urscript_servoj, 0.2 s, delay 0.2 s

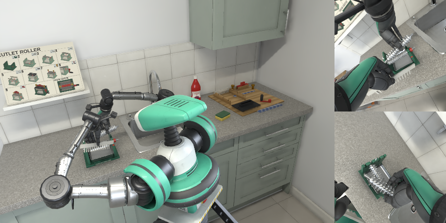R joints 116 23 -81 86 84 -98 71, 531 -20 1099, -24 8 -97, 96 -14 -25, 27, tips 15 25 124, 21 68 125, 4 68 126, -13 68 121, -28 64 110. L joints 115 51 -75 118 86 -83 45, 460 90 1113, 0 0 -100, -91 41 0, 0, tips 15 -41 124, 21 -55 125, 3 -53 126, -12 -50 122, -27 -50 109. Torso joints 212. Base. Camera -453 695 1805, 54 -70 -47, -82 -58 -7
servoj([2.0266, 0.4037, -1.4081, 1.4983, 1.4609, -1.7039, 1.2414]) # right
rq_move(182) # right
set_thumb([0.015, 0.025, 0.124]) # right
set_index([0.021, 0.068, 0.125]) # right
set_middle([0.004, 0.068, 0.126]) # right
set_ring([-0.013, 0.068, 0.121]) # right
set_little([-0.028, 0.064, 0.110]) # right
servoj([2.0122, 0.8976, -1.3043, 2.0664, 1.5056, -1.4430, 0.7835]) # left
rq_move(255) # left
set_thumb([0.015, -0.041, 0.124]) # left
set_index([0.021, -0.055, 0.125]) # left
set_middle([0.003, -0.053, 0.126]) # left
set_ring([-0.012, -0.050, 0.122]) # left
set_little([-0.027, -0.050, 0.109]) # left
set_torso([0.212])
set_base([0.000, 0.000, 0.0000])

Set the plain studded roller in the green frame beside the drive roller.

servoj([2.0096, 0.2432, -1.4264, 1.1384, 1.4670, -1.7448, 1.2198]) # right
rq_move(221) # right
set_thumb([0.015, 0.049, 0.117]) # right
set_index([0.020, 0.054, 0.122]) # right
set_middle([0.004, 0.061, 0.123]) # right
set_ring([-0.012, 0.063, 0.120]) # right
servoj([2.0121, 0.9002, -1.3037, 2.0676, 1.5064, -1.4424, 0.7826]) # left
set_thumb([0.014, -0.064, 0.113]) # left
set_index([0.020, -0.041, 0.119]) # left
set_middle([0.004, -0.048, 0.123]) # left
set_ring([-0.012, -0.047, 0.120]) # left
set_little([-0.028, -0.050, 0.110]) # left
set_base([0.000, 0.001, 0.0006])
